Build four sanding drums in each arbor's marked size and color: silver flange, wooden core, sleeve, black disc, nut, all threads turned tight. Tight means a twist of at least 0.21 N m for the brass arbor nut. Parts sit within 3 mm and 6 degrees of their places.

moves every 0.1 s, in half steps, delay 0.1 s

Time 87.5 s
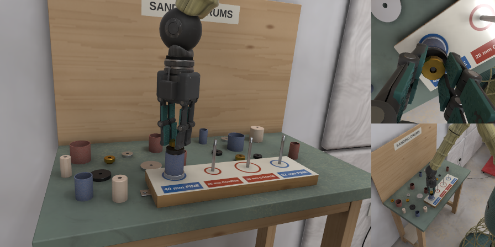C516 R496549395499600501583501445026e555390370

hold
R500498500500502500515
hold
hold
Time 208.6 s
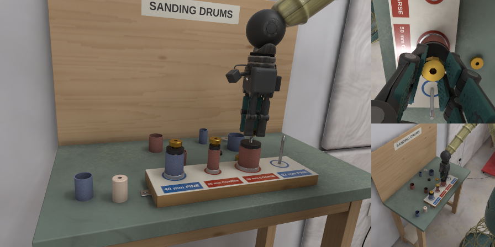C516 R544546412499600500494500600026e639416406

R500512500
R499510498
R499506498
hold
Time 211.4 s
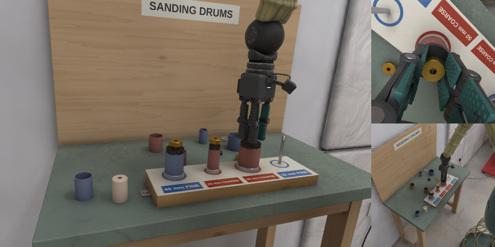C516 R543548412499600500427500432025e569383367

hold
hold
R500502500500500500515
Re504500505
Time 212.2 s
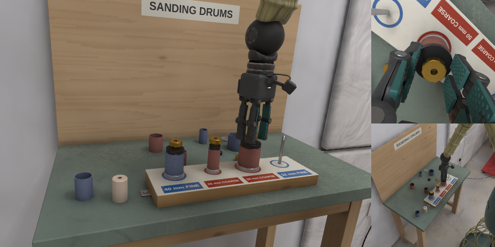C516 R543549412499600500428500430040e570383367

R500500500500416500500e544502527
R500500500500398500500
R502500499500396500500e560506535
R499500498500398500500
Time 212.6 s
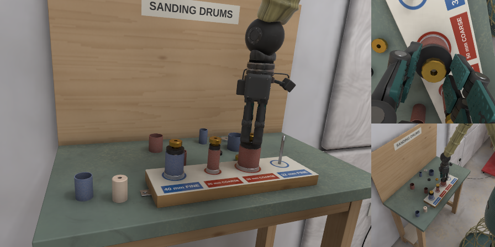C516 R544549412500600500490500400040e581383374

R499500498501398502500e564512537
R500500500500396500500
R500500500500396500500e572520541
R497500500500396500500
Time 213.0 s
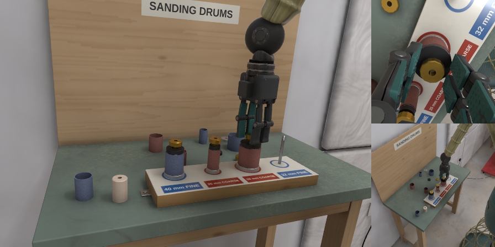C516 R543549412500600501563501422040e595387382

R499500498500396500500e579530544
R500498500500396500500
R500500500498396501500
R499500498498398501500e576544546
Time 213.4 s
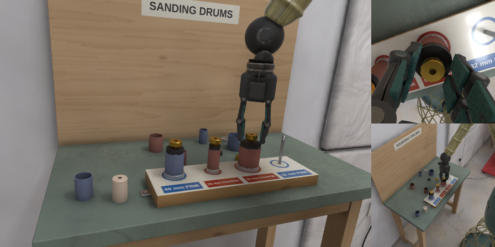C516 R543549412499600500600501490040e612394392

R499500498500398500500e573548543
R499500498500396500500
R499500498500396500500e563552536
R499500498501396502500
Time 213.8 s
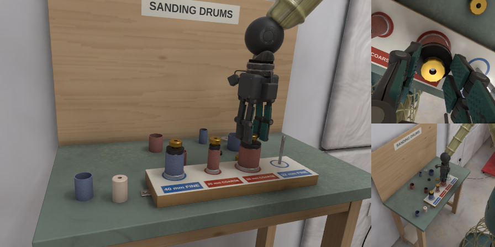C516 R543549412500600500578500563040e626405400

R500500500501396502500e551548529
R500500500500396500500
R499500498500396500500e540548525
R499500498500398500500
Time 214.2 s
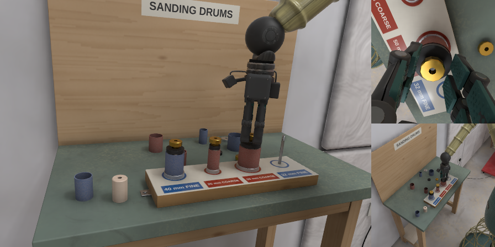C516 R543549412499600501510500599040e636415406

R499500498500396500500e534544520
R499500498500396500500
R500500500500396500500e529538516
R500498500500394500500
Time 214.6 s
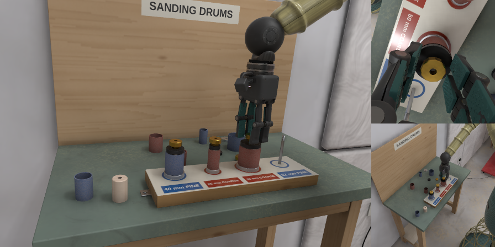C516 R543549412500600500437499578040e643424410

R499500498500396500500e522534513
R499500498500396500500
R499500498501404502500e519528509
R499500498501438502500
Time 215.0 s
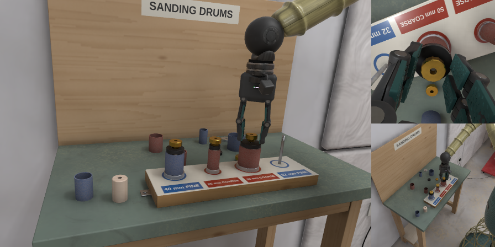C516 R543549412499600501401499513040e647430412

R499500498500478500500
hold
R499498498500500500476
hold
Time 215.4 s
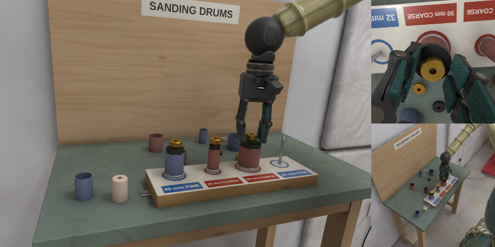C516 R543549412499600501400499503039e648431412

hold
hold
R500500500500508500500
R500500500500544500500e493490498
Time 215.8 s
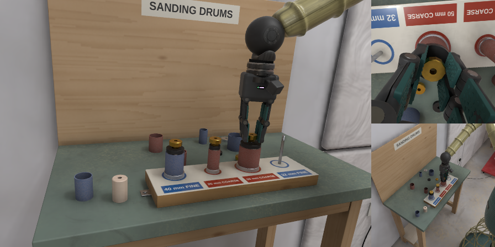C516 R543549412499600501400499505025e648431412

R500500500500584500500
R500500500500602500500e480474490
R500500500499604498500
R500500500500604500500e476468488
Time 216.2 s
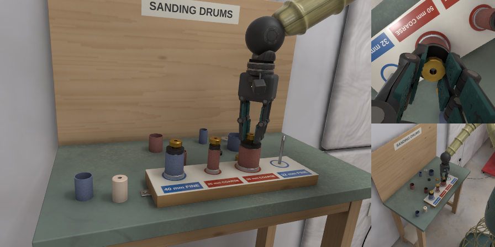C516 R543549412499600500426499567025e644425410

R500500500499606498500
R500500500499606498500e469464485
R500500500499606498500e468464484
R500500500499604498500e464460482
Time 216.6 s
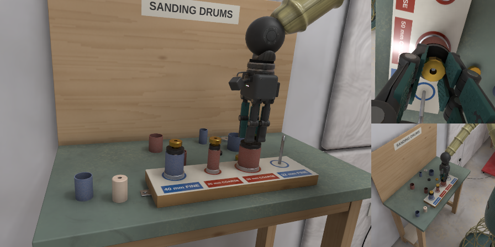C516 R543549412499600500486499599025e640419408

R500500500499604498500e460456480
R500500500499604498500e458456476
R500500500499604498500e452454475
R500500500499604498500e447454472
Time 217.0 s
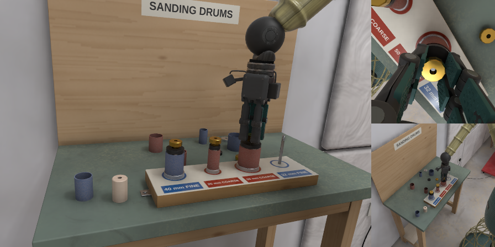C516 R543549412499600500567501574025e630408402

R500500500499604498500e442452468
R500500500500606497500e437452464
R500500500500606497500
R500500500499604498500e428452459
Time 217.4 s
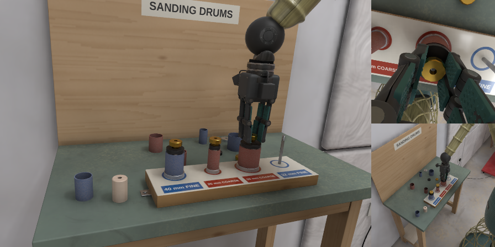C516 R543549412499600500600501504025e617397394

R500500500500604497500e422454458
R500500500500604497500
R500500500500604497500e420464455
R502500499500604497500
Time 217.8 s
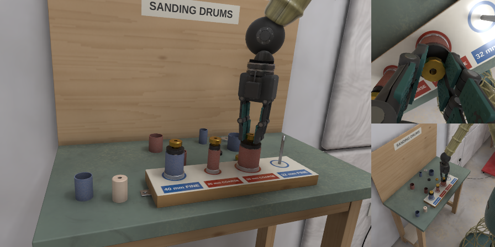C516 R543549412499600500573501432025e601389385

R502500499500604497500
R502500499500604497500e429480460
R500500500499604498500
R502498499499604498500
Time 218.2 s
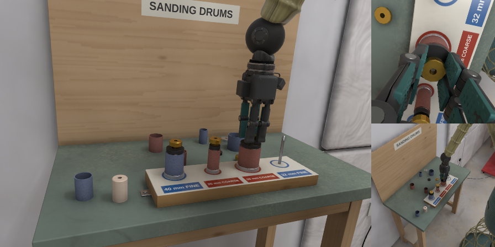C516 R543549412499600501504501400025e586384377

R502498499499604498500
R500498500499604498500e438494466
R500498500499596498500
R500498500499560498500
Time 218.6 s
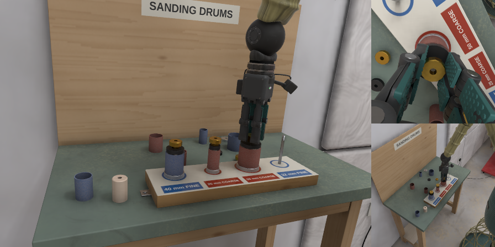C516 R543549412499600500434499425025e573383369

hold
hold
R503498500500500500515
hold
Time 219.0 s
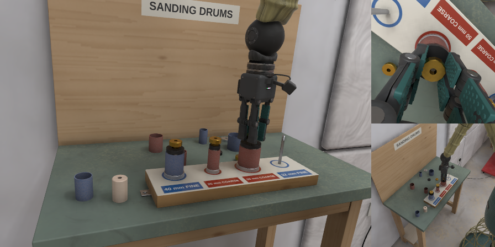C516 R543549412499600500427499432026e571383368

hold
hold
R499500498500492500500e505502504
R499500498500454500500e526502516
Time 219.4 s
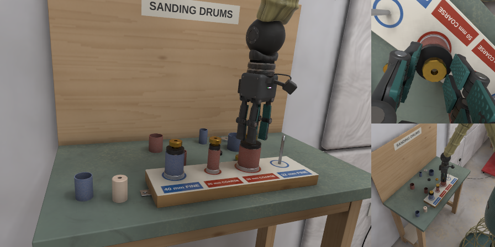C516 R543549412499600500428499430040e571383368

R499500498500412500500e547504527
R500500500500394500500e560506535
R500500500500390500500
R499500498500392500500e566512539
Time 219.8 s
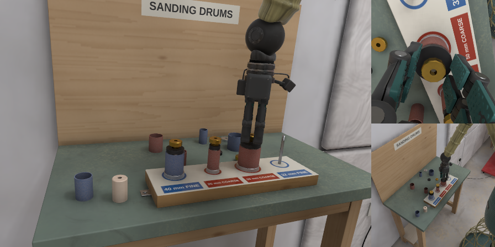C516 R543549412499600500483500401040e580383373

R499500498500392500500
R500500500500390500500e573520543
R500500500501390502500
R500500500501392502500e581530547
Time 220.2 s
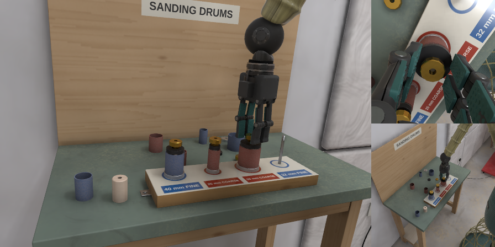C516 R543549412499600501568501427040e598388384

R499498498500392500500
R500500500500392500500e583544549
R500500500500390500500
R499500498500390500500e577552545
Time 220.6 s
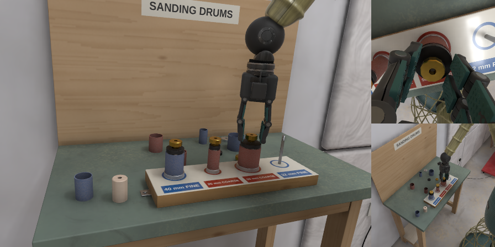C516 R543549412499600501600501500040e616397394

R499500498500392500500
R499500498500392500500e564554537
R499500498500390500500
R499500498500390500500e554552530
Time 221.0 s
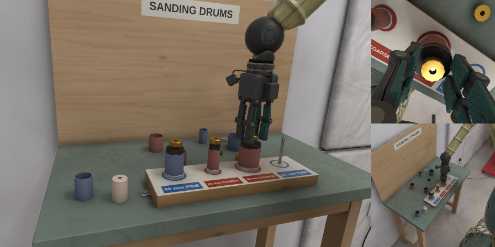C516 R543549412499600501568500574040e630408402

R499500498500392500500
R500500500500392500500e543548525
R499498498500392500500
R499500498500392500500e534544520
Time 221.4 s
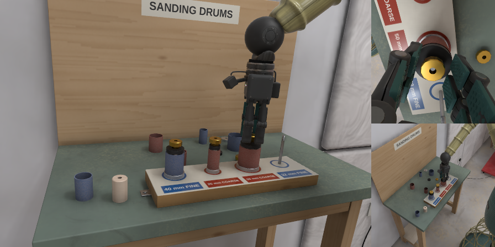C516 R543549412500600501492499600040e639418408

R499500498500394500500
R500500500500396500500e528538514
R499500498500396500500
R499500498500398500500e519532513
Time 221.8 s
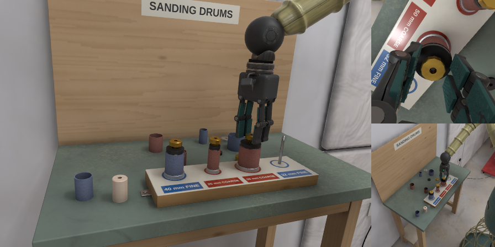C516 R543549412500600501424499565040e645426411

R499498498500396500500
R500500500500396500500e520530510
R499500498498396501500
R500500500500424500500
